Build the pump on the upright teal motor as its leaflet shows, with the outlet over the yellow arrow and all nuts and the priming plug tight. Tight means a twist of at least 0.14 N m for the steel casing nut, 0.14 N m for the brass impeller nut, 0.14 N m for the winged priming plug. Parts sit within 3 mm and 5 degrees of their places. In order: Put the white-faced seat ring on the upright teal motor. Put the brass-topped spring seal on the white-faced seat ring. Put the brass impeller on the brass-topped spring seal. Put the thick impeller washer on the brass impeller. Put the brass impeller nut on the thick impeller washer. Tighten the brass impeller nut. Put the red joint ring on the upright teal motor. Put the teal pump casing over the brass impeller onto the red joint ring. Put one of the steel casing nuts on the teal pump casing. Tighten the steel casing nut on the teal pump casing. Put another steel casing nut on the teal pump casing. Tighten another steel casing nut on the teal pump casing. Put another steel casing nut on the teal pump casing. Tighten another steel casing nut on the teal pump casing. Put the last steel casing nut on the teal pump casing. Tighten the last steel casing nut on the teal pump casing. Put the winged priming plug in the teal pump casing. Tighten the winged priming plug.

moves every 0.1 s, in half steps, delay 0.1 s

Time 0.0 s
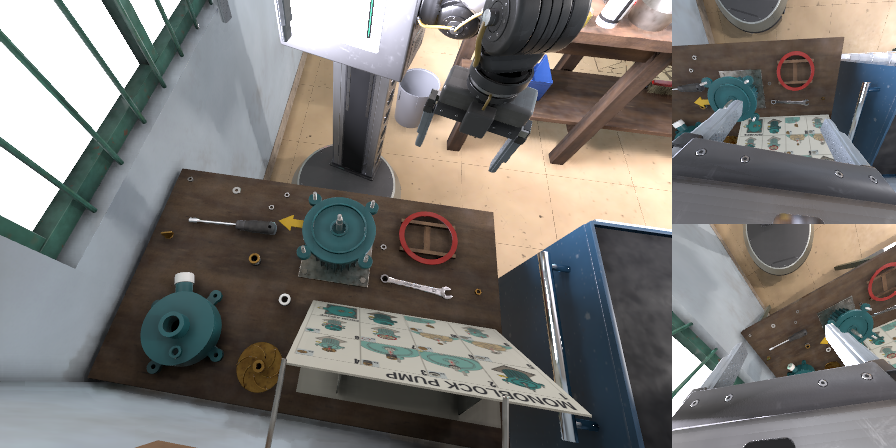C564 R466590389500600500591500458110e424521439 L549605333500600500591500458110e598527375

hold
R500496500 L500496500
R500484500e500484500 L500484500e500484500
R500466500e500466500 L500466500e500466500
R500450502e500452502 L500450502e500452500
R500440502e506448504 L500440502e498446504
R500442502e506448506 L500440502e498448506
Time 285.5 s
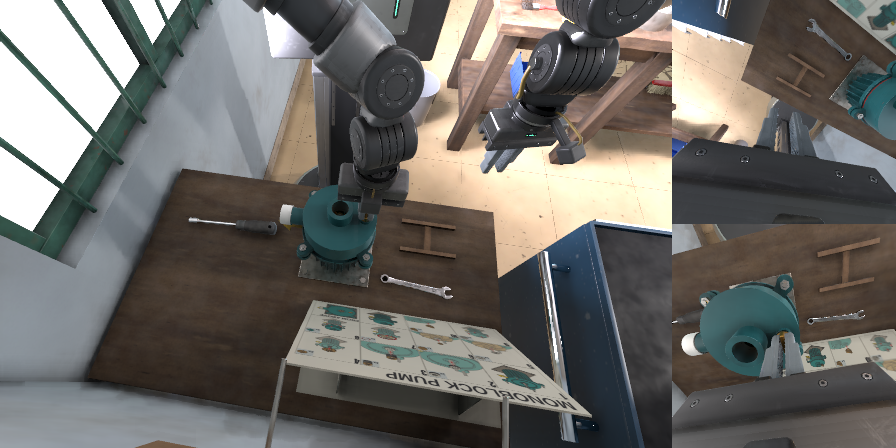C564 R516641324500600500599500488005e470532344 L574625340500600500401500489018e628531358

hold
R500500500500524500500
R500500500500566500500
R500500500500602500500
R500500500500618500500
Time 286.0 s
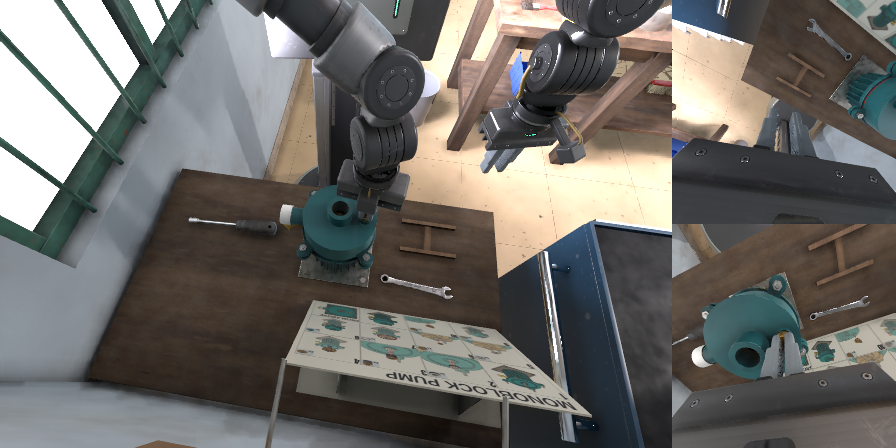C564 R516641324500600500593500463005e469533343 L574625340500600500401500489018e628531358

R500500500500622500500
R500500500500622500500
R500500500500622500500
R500500500500622500500
R500500500500620500500
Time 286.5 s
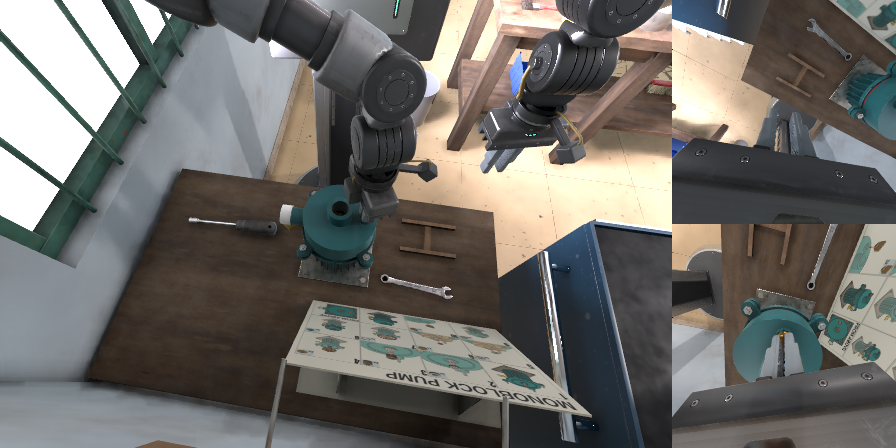C564 R516641324500600500519500402005e464540339 L574625340500600500401500489018e628531358

R500500500500620500500
R500500500500620500500
R500500500500622502500
R500500500500622502500
R500500500500622500500e492524492
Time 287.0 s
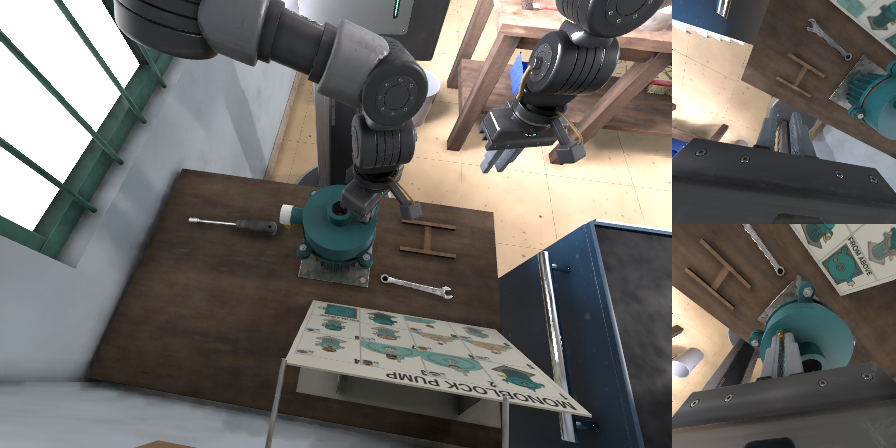C564 R516641324500600500427500431005e461547336 L574625340500600500401500489018e628531358

R500500500500620500500e498506498
R500500500500622500500e502500500
R500500500500622502500e502500500
R500500500500622502500e502500500
R500500500500620500500
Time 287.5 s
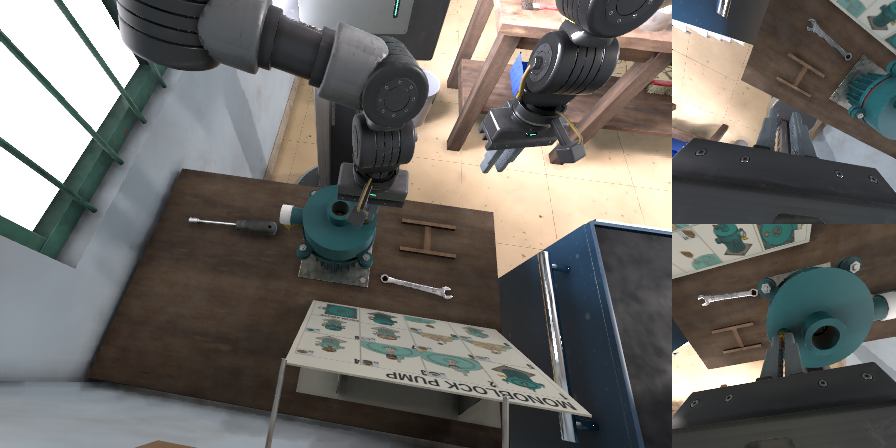C564 R516641324500600500403500524005e460550335 L574624340500600500401500489018e628531358

R500500500500620500500e502496502
R500500500500622500500
R500500500500622502500e504490504
R500500500500622500500
R500500500500622500500e502492502
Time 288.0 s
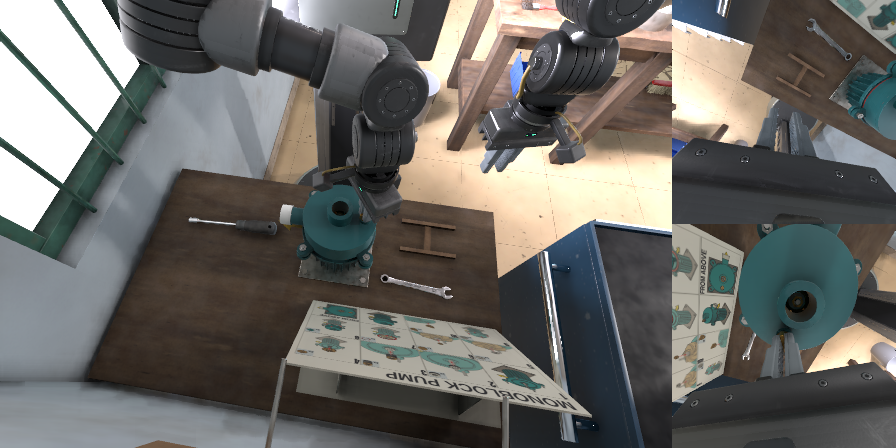C564 R516641324500600500468500595005e460551335 L574625340500600500401500489018e628531358

R500500500500622500500e502498500
R500500500500622502500e504494502
R500500500500620502500e500502500
R500500500500622500500
R500500500500598500500e498512496
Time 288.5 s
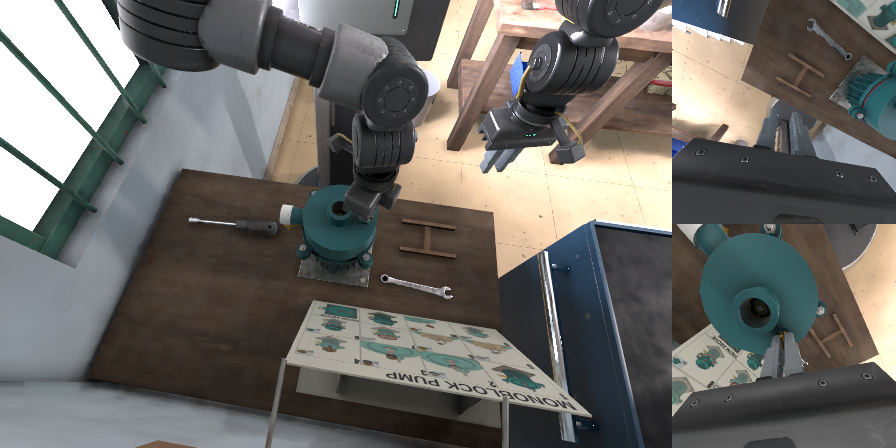C564 R516641324500600500562500579005e460550335 L574625340500600500401500489018e628531358

R500500500500556500500
hold
hold
hold
R500500500500500500514
hold
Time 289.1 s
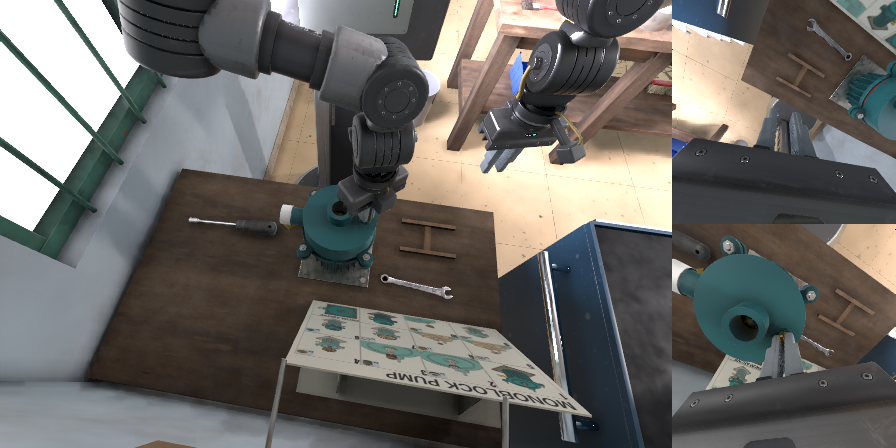C564 R516641323500600500585500553005e460552334 L574625340500600500401500489018e628531358

hold
hold
R498496502
R498482502
R500470500500492500500e501464510
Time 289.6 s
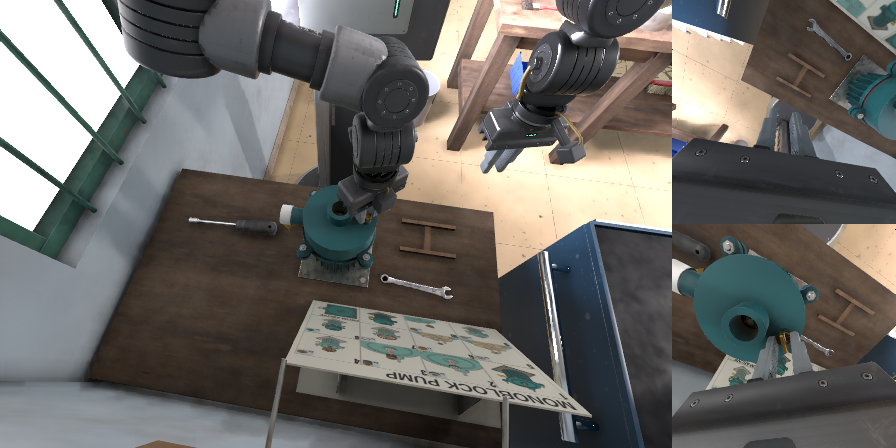C564 R516641324500600500585500553019e460552334 L574625340500600500401500489018e628531358

R500474500500454500500e509450516
R500488500502408500500e511456517
R500498502502378500500e507474510
R500500500500372500500
R500500500500372500500
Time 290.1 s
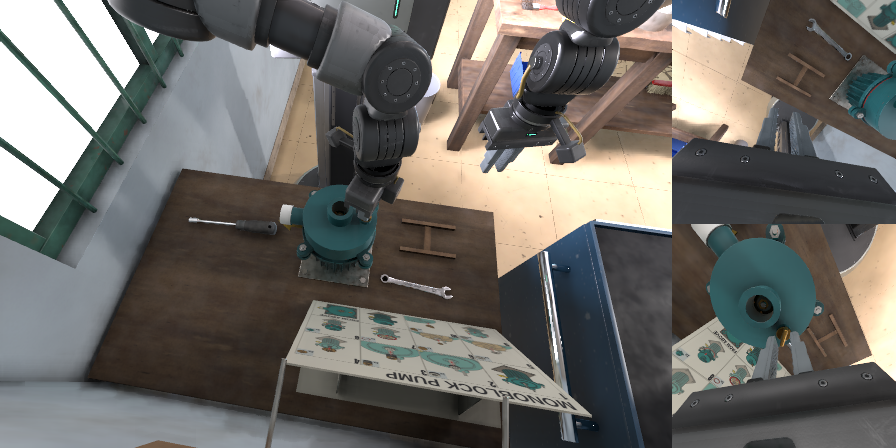C564 R516637324500600501541500591019e461544337 L574624340500600500401500489018e628531358

R500500500500372500500
R500498500500372500500e511470515
R500498500500372498500
R500500500500372500500
R500500502500372500500e515472517
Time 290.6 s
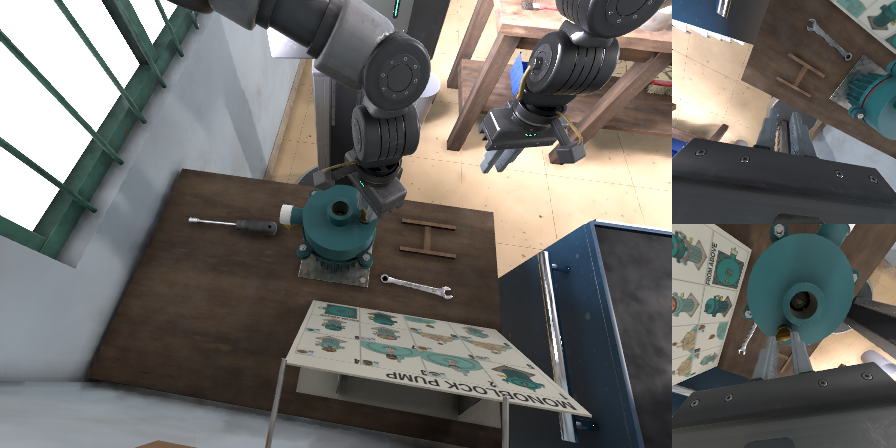C564 R516637323500600500440500580019e464538340 L574625340500600500401500489018e628531358

R498500500500372500500
R498498500500374500500
R500500500502372500500e502494504
R500502500500378498500
R500516500500420498500e497518490
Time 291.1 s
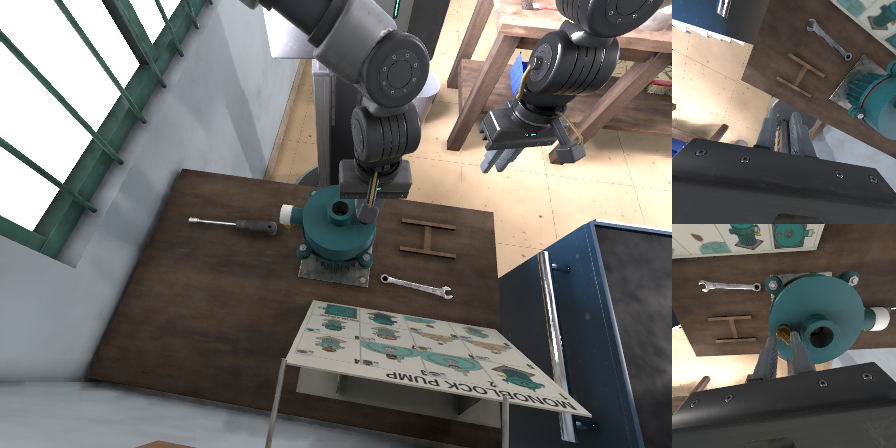C564 R516637324499600500401499488019e467532343 L574625340500600500401500489018e628531358

R498528500500462500500e497530484
R500526502e497532484
hold
hold
hold
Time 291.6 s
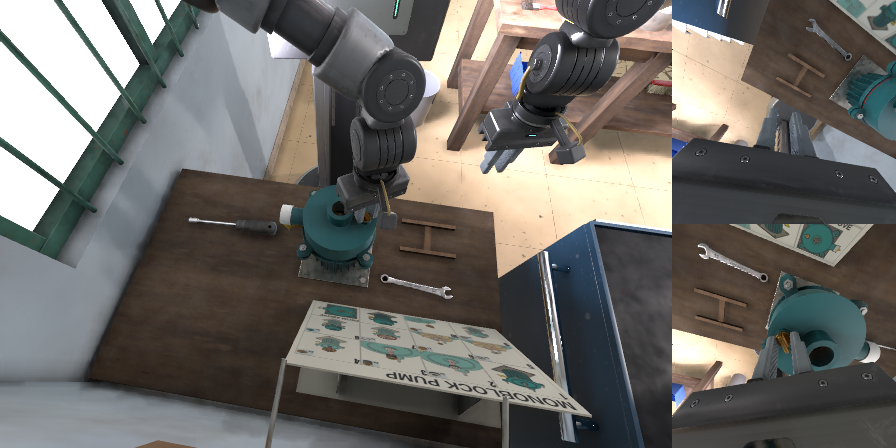C564 R516641323500600500407500463019e466537341 L574625340500600500401500489018e628531358

hold
R500500500500500500481
hold
hold
hold
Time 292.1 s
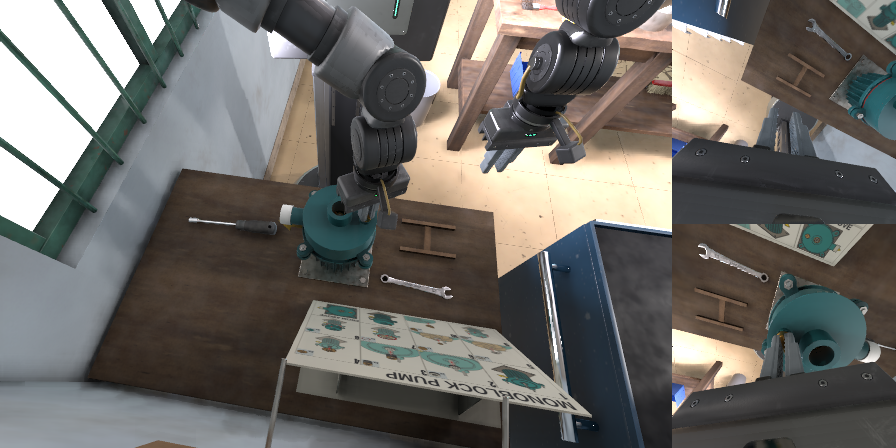C564 R516641324500600500407500463005e466537341 L574625340500600500401500489018e628531358

R500500500500522500500
R500500500500564500500
R500500500500598500500
R500500500500614500500
R500500500500614500500e487524487
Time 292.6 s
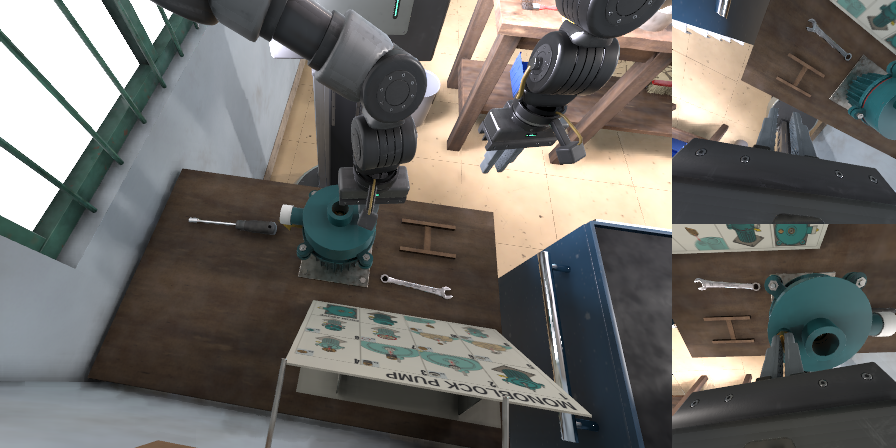C564 R516641324500600500400500505005e465540339 L574625340500600500401500489018e628531358

R500500500500614500500
R500500500500614502500
R500500500500616502500
R500500500500616502500e492524492
R500500500500616502500
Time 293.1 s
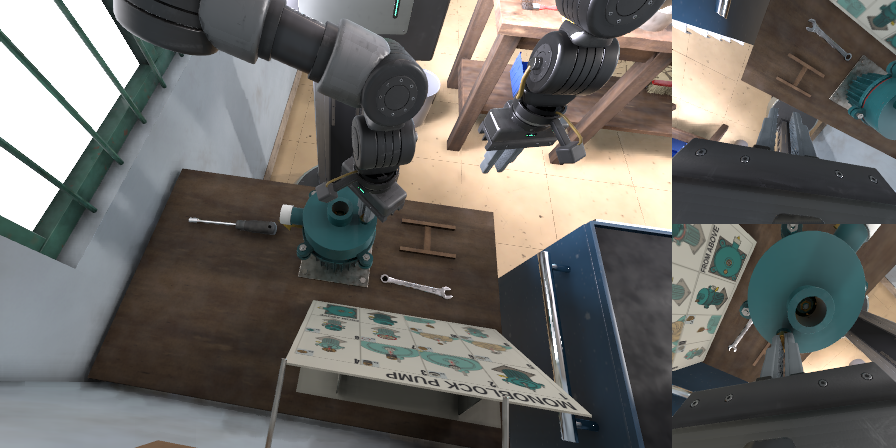C564 R516641324500600501446499584005e462546336 L574625340500600500401500489018e628531358

R500500500500614502500
R500500500500616502500e498514496
R500500500500616502500e502500500
R500500500500614502500
R500500500500614502500e506494502
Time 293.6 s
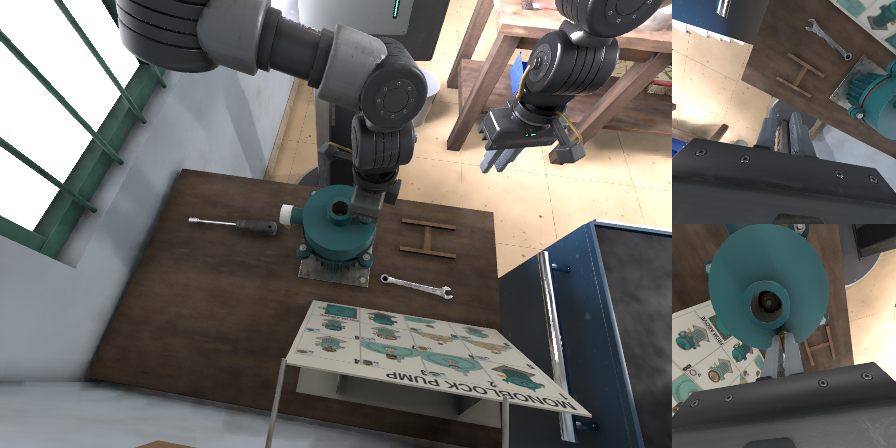C564 R516641324500600500537500593005e460550335 L574624340500600500401500489018e628531358

R500500500500616502500
R500500500500592502500
R500500500502552500500
hold
hold
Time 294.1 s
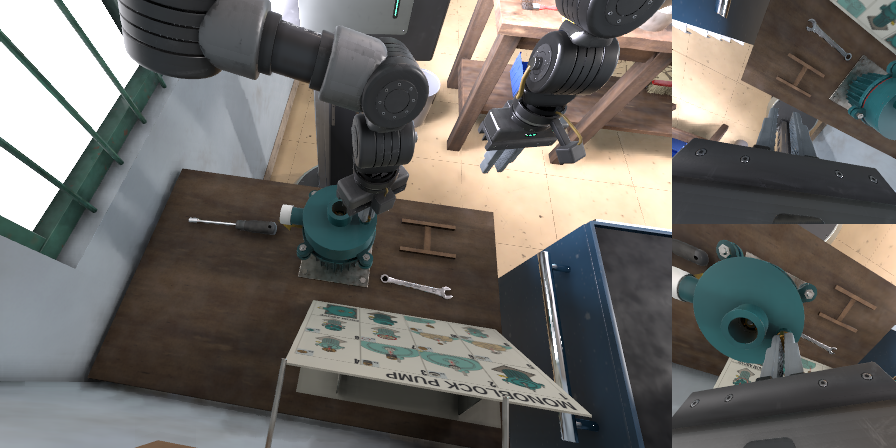C564 R516641323500600500588500547005e460552334 L574625340500600500401500489018e628531358

hold
R500500500500498500520
hold
hold
hold
hold
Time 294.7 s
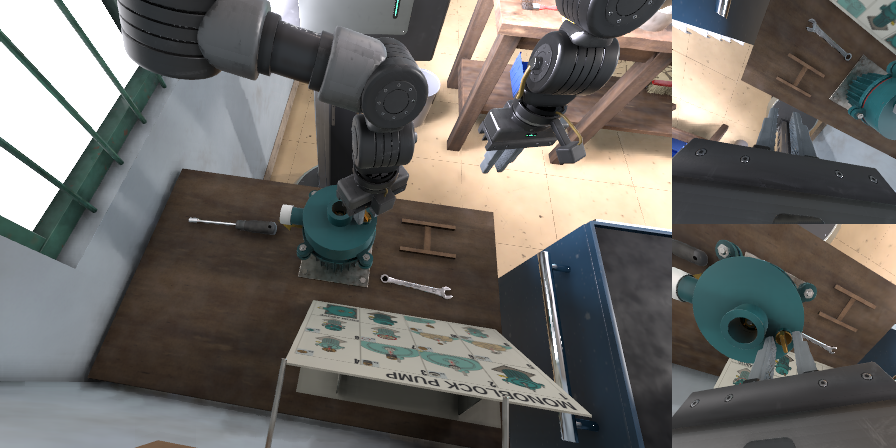C564 R516641323500600500588500547025e460552334 L574625340500600500401500489018e628531358

hold
R498492502
R500476502
R500470500500474500500e505466510
R500480500500428500500
R500492502500388500500
R500498502500372500500
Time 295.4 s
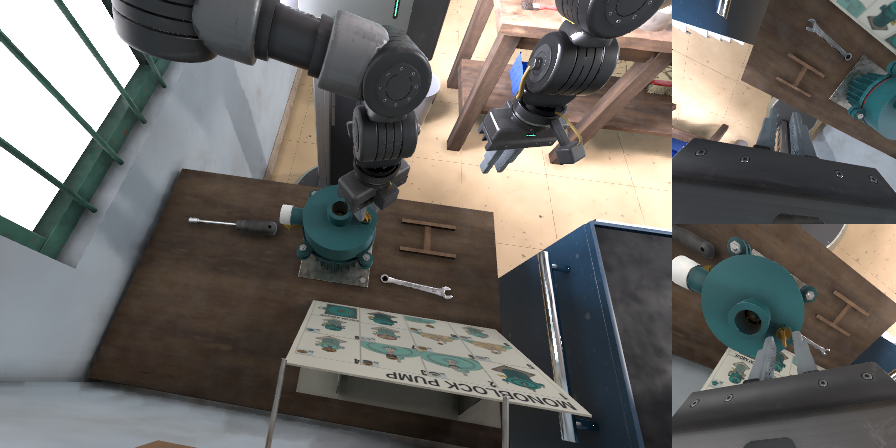C564 R516637323500600500578500563025e460547336 L574625340500600500401500489018e628531358

R500500498500368500500e511470513
R498500500500368500500
R500500500500368500500
R500500502500368500500e513470515
R500500500500370500500
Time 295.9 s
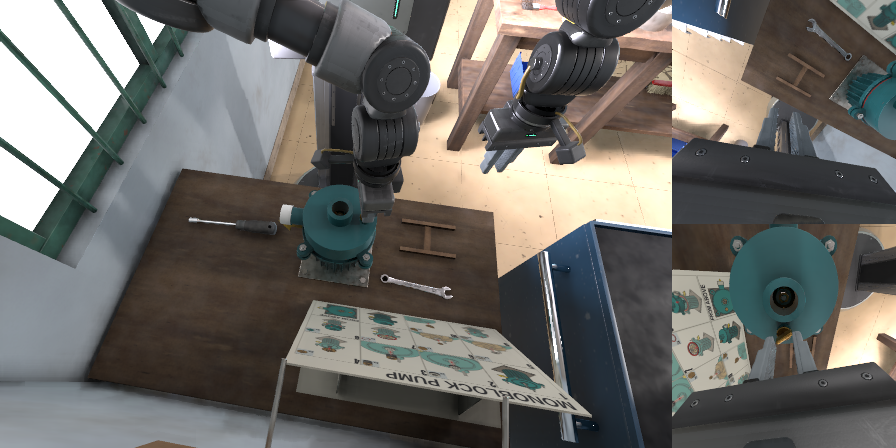C564 R516637324500600500482500598025e462541338 L574625340500600500401500489018e628531358

R500498500500368500500
R500498500500368500500e517470517
R498500500500366500500
R498500500500368500500e509482511
R500500502502370500500e502496502
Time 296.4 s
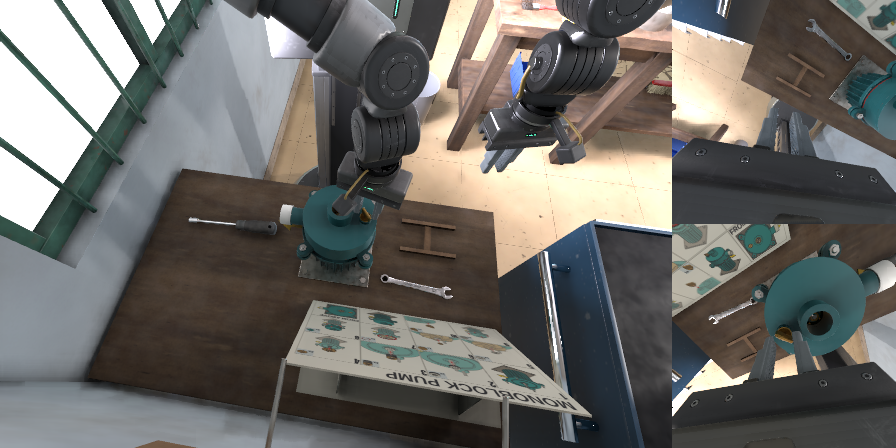C564 R516637323500600500404500529025e466534342 L574624340500600500401500489018e628531358

R500500500502368498500e500500500
R500500500500366498500e498502498
R500500500500366498500
R500498500500368500500e498500500
R500500500500368500500e502500500
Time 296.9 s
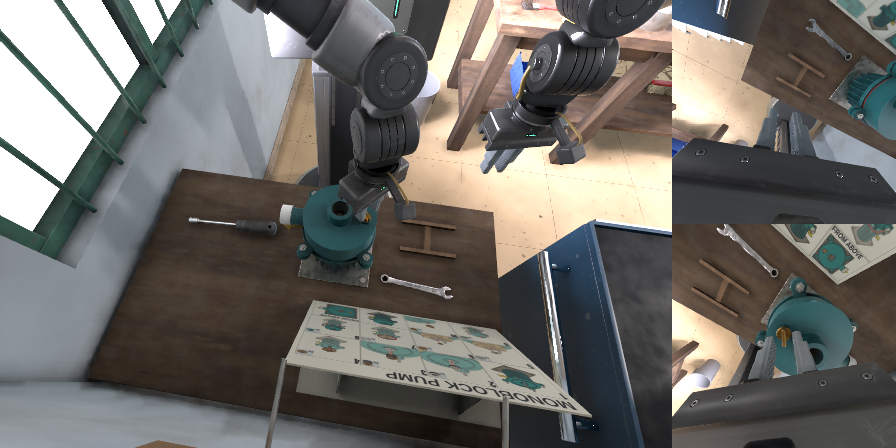C564 R516637324500600500430500429025e466533343 L574625340500600500401500489018e628531358

R500500500500370500500e496504498
R498500500500368500500e498500500
R498500500500368500500
R500498500500368498500e498500500
R500500500500368500500
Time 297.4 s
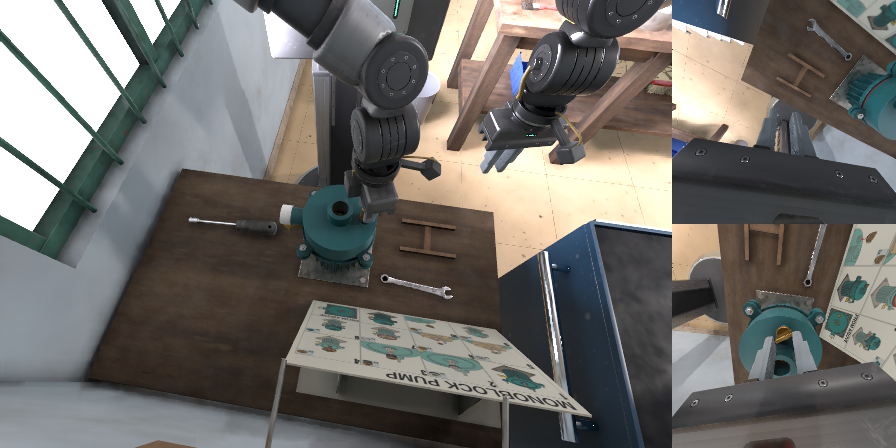C564 R516637323500600500530500405025e467533343 L574625340500600500401500489018e628531358

R502500502502368500500e496506496
R500500500500368500500
R500508500502394498500
R498524500500440500500
R500530502
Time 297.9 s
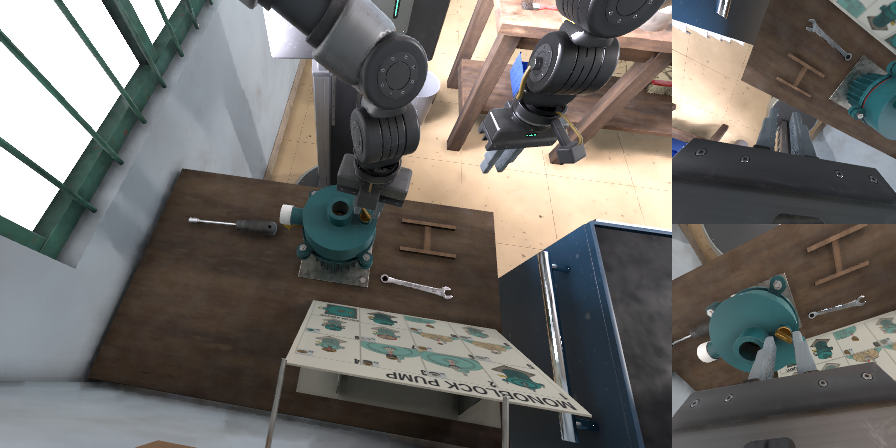C564 R516638323500600500598500478025e467532344 L574625340500600500401500489018e628531358

hold
R500506500500500500500
R498500500
hold
R500498500500500500475
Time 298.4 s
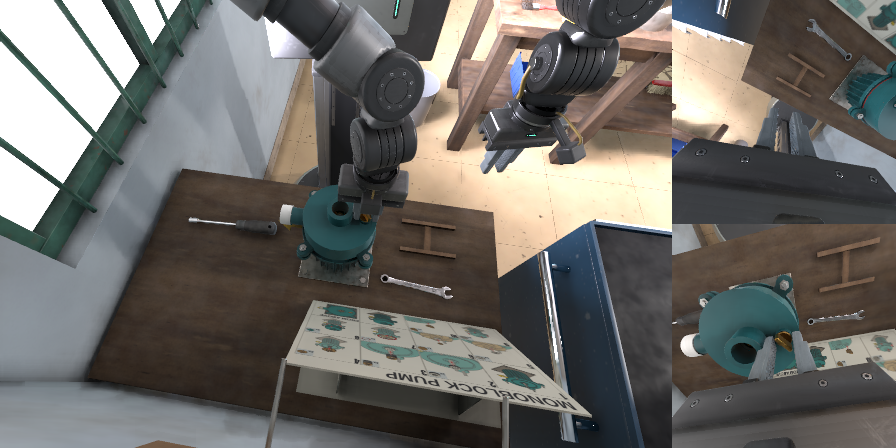C564 R516641324500600500599500487025e469534343 L574625340500600500401500489018e628531358

R500500500
hold
hold
hold
hold
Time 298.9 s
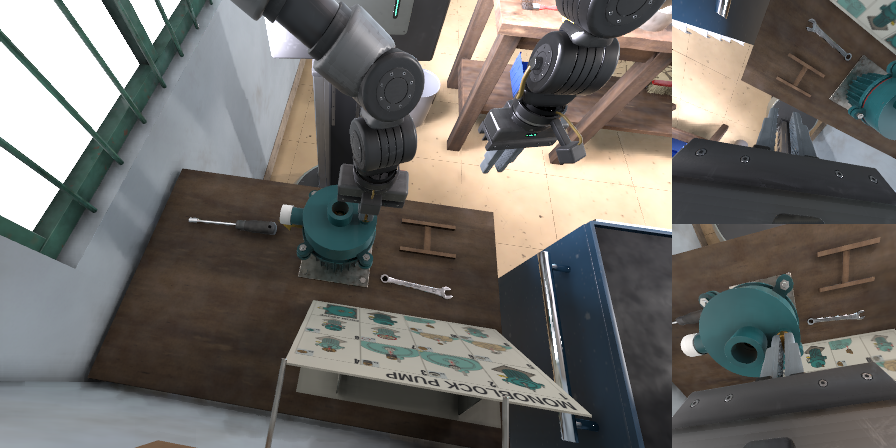C564 R516641323500600500599500487005e469534343 L574625340500600500401500489018e628531358

R500500502500508500500
R500500502500546500500
R500500502500588500500
R500500502500616500500
R500500502500622500500
R500500500500622500500
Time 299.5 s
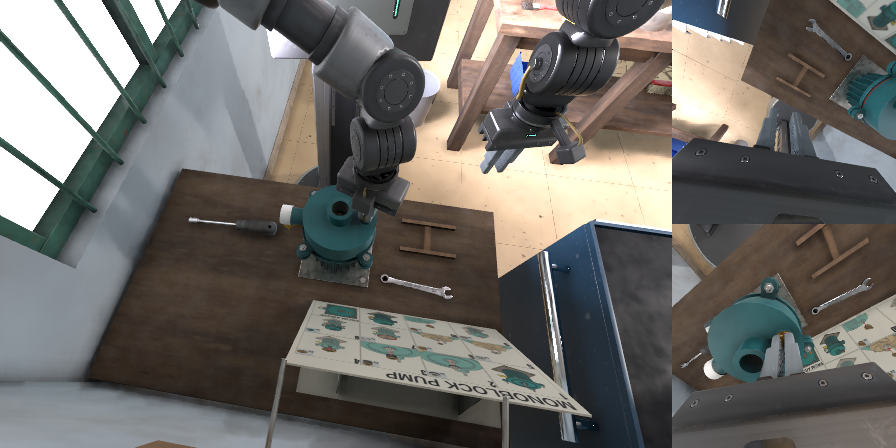C564 R516641323500600500583500444005e466537341 L574625340500600500401500489018e628531358

R500500500500622500500
R500500500500624500500
R500500500500624502500
R500500500500622502500
R500500500500624502500e494522492
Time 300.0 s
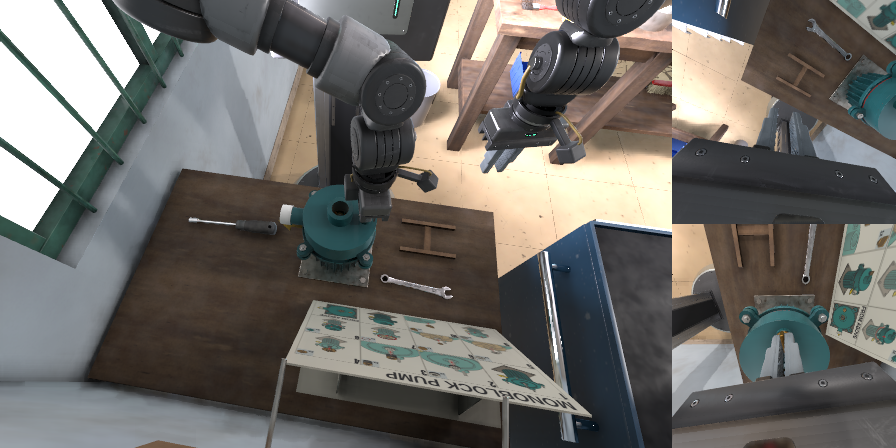C564 R516641324500600500496500400005e462544337 L574625340500600500401500489018e628531358

R500500500500622502500
R500500500500622502500
R500500500500624500500e498520494
R500500500500624500500e500508498
R500500500500622500500
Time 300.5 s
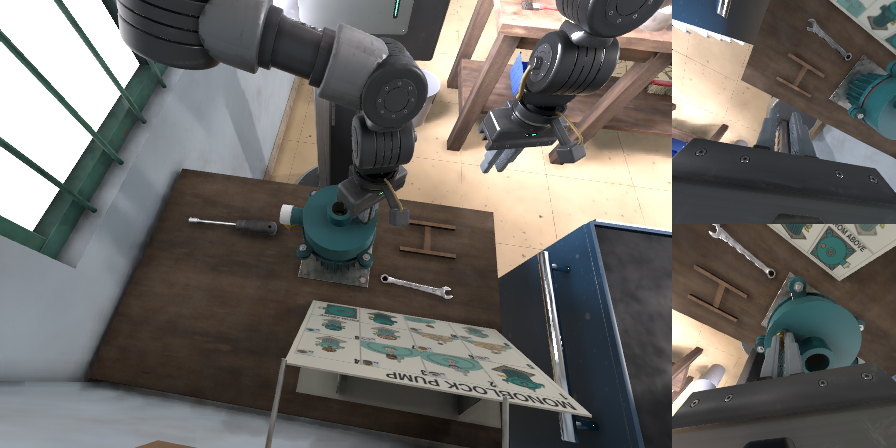C564 R516642324500600500413500451005e460550335 L574625340500600500401500489018e628531358

R500500500500622500500e502500500
R500500500500622500500
R500500500500624500500e504492502
R500500500500624500500e502500500
R500500500500624500500e504494502
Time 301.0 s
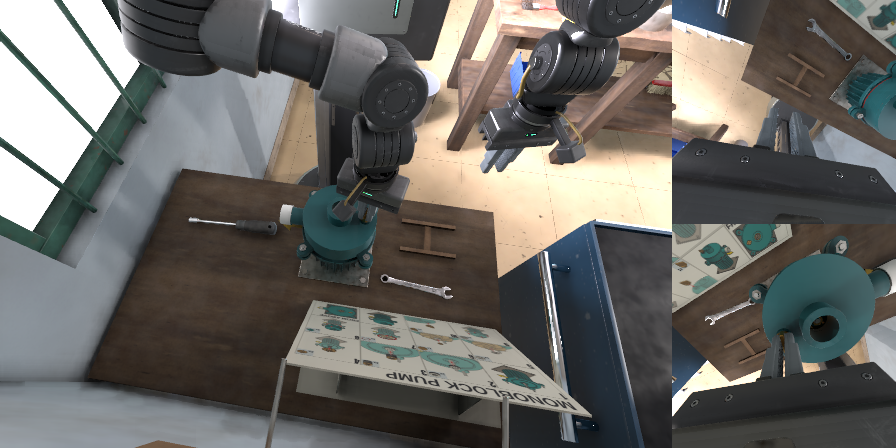C564 R516642324500600500412500548005e460551335 L574625340500600500401500489018e628531358

R498500500500624500500e500500500
R498500500500616500500e504496502
R498500500500590500500e502494502
R498500500500560500500
R498500500500540500500
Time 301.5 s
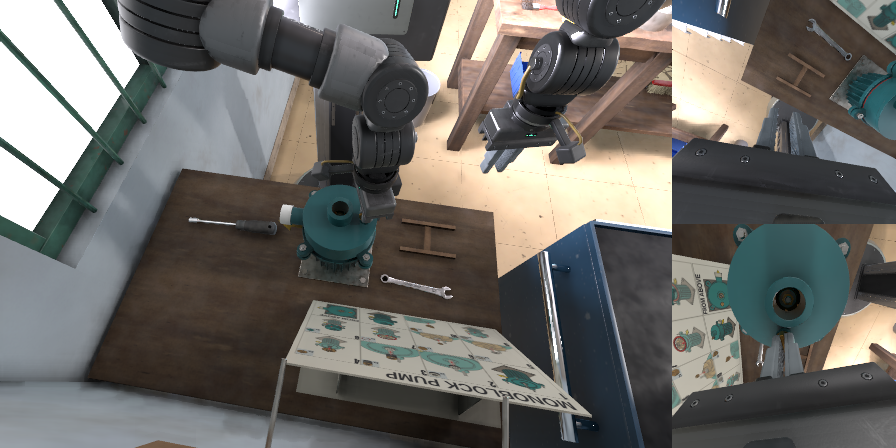C564 R516642324500600500488500599005e460550335 L574625340500600500401500489018e628531358

R498500500502534500500
R498500500500528500500
R498500500500520500500
R500500500500500500500
hold
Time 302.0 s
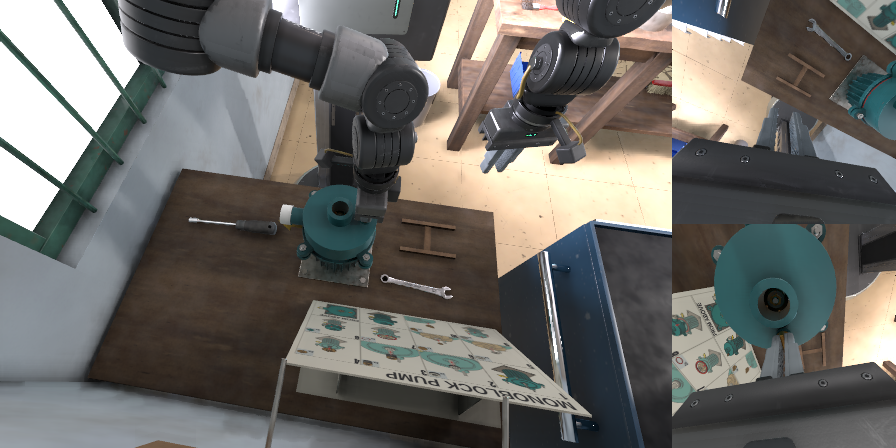C564 R516642324500600500514500599005e460551335 L574625340500600500401500489018e628531358

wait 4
R500500500500500500500
hold
R500500500500502500500
R500500500500504500500
hold
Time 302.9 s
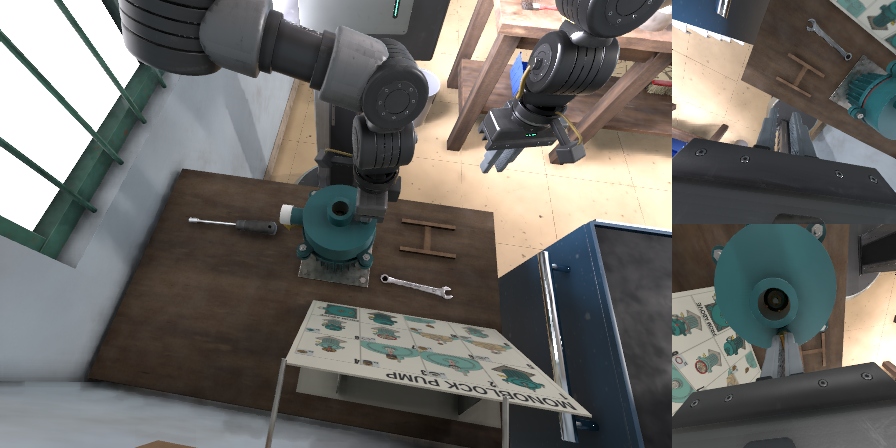C564 R516642324500600500512500599005e460551335 L574625340500600500401500489018e628531358

hold
R500500500500502500514
R500500500500502500511
hold
hold
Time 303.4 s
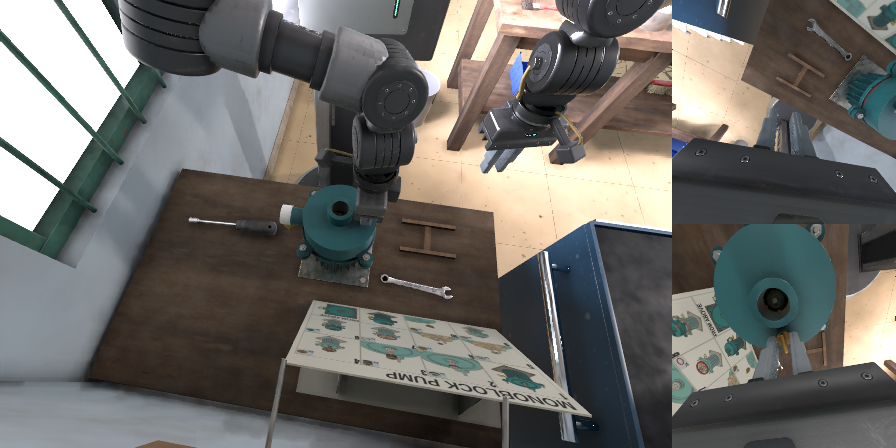C564 R517642323500600500514500599019e460551335 L574625340500600500401500489018e628531358

hold
hold
R498478502500500500514
R496456502500498500500e495456512
R486442509500492500500e485432519
R469444518500486500500
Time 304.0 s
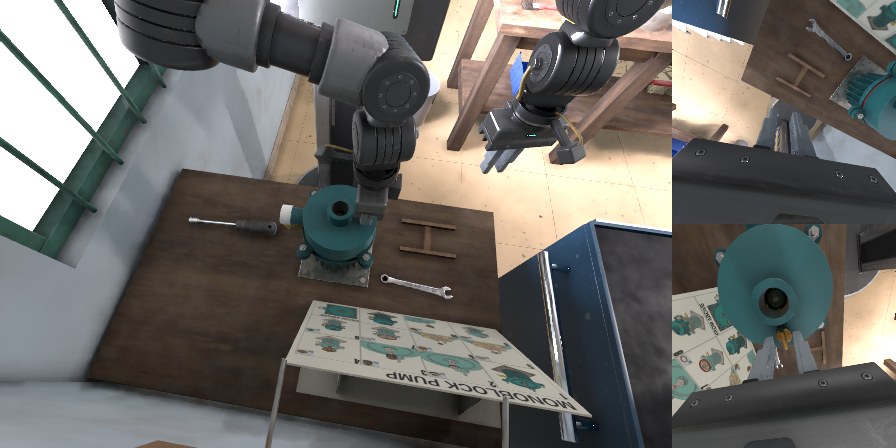C564 R516638324500600500514500599030e460548335 L574625340500600500401500489018e628531358

R442454535500474500500
R419466548500464500500
R405474557500458500500
R401476561502456500500
R401478561502454500500e403468523
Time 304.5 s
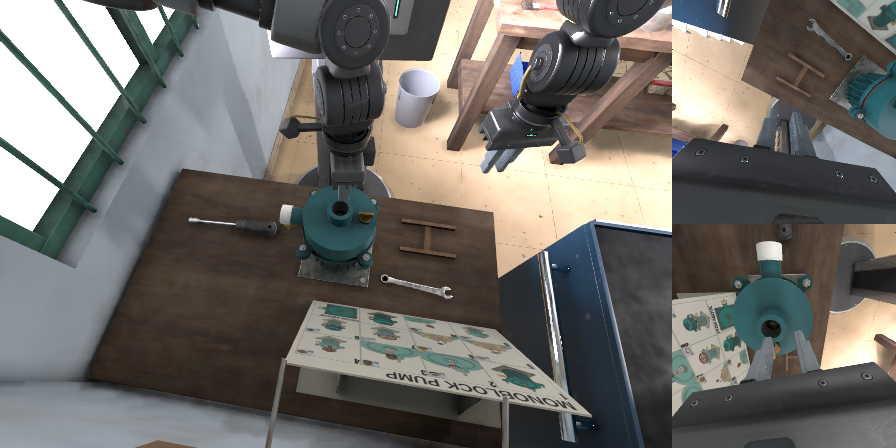C564 R502628332500600499491501600030e445537339 L574625340499600500401499489018e628531358

R401478563502454502500
R401478563500454502500
R403478561500456500500
R405480557502456500500
R413480552502460500500
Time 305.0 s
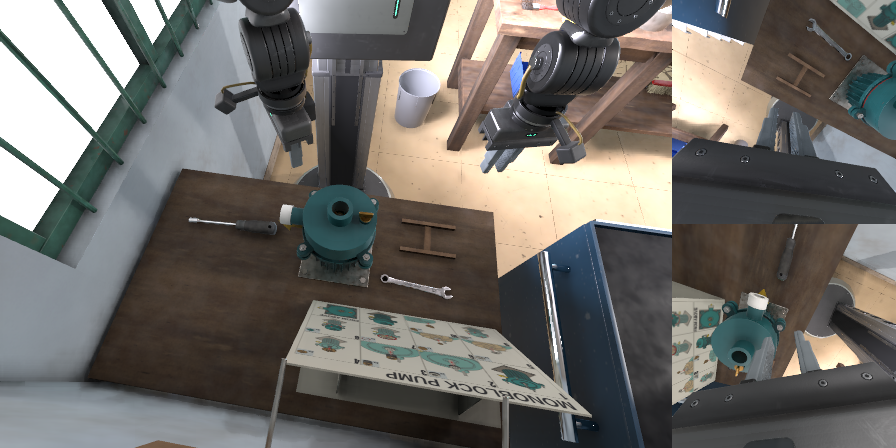C564 R479623347500600499456501590030e422530345 L574625340499600500401499489018e628531358

R432484543502468502500
R452488530500478502500
R477496515
R492498506
R500500500502500500500
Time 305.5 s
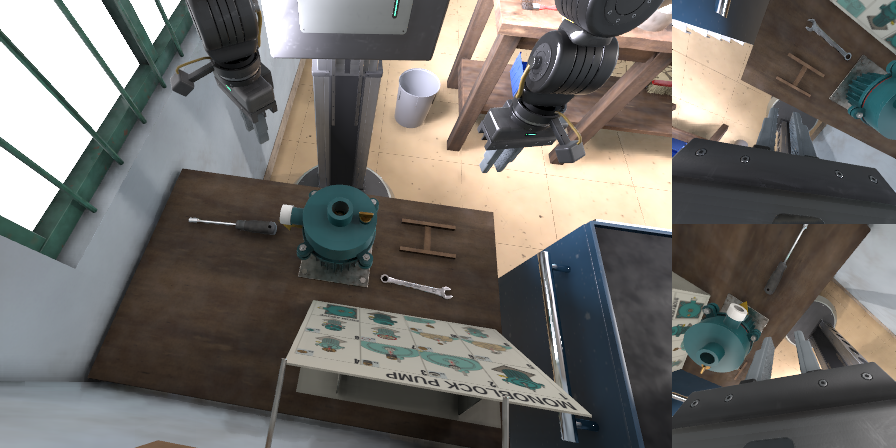C564 R464619355500600499436501577030e407528353 L574624340500600500401500489018e628531358

hold
hold
hold
hold
hold
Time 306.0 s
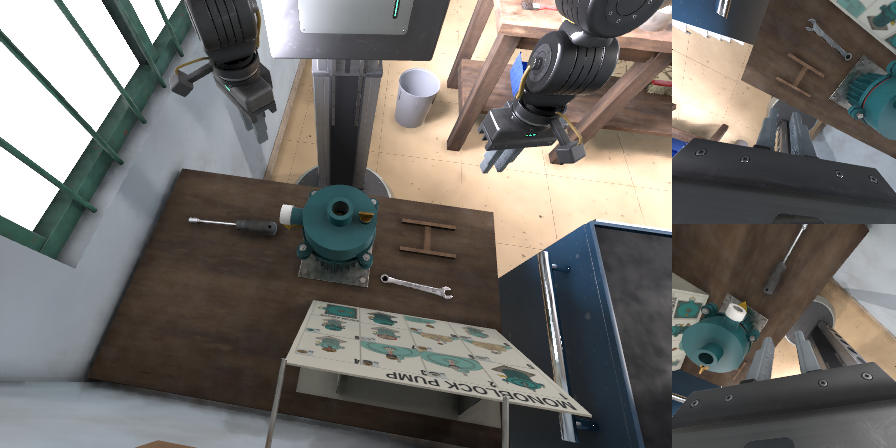C564 R464619355500600500436500577030e406528353 L574624340500600500401500489018e628531358

R500500500
hold
hold
hold
hold
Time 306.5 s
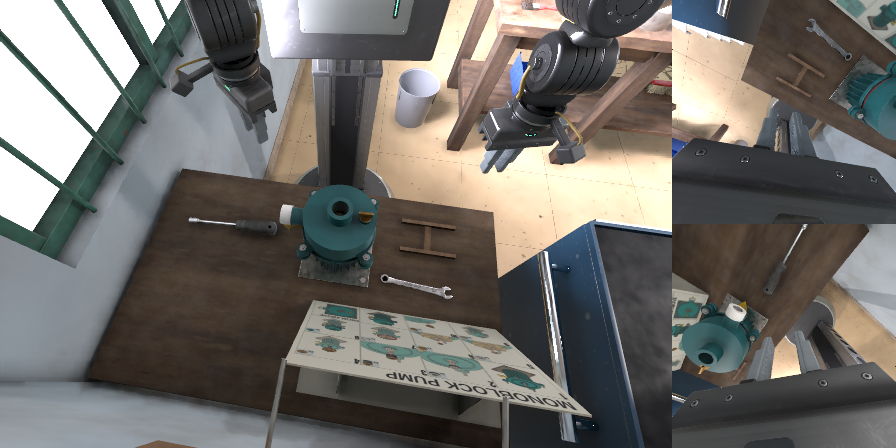C564 R464619355500600500436500577030e406528353 L574625340500600500401500489018e628531358

hold
hold
hold
hold
hold
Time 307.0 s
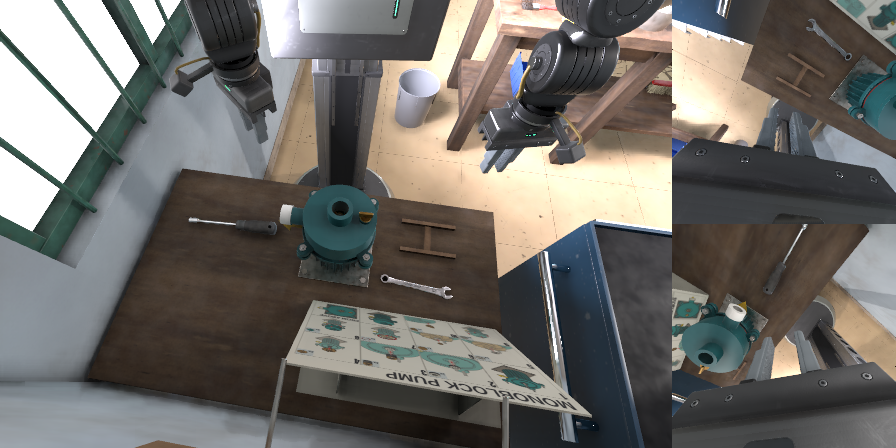C564 R464619355500600500436500577030e406528353 L574625340500600500401500489018e628531358

done
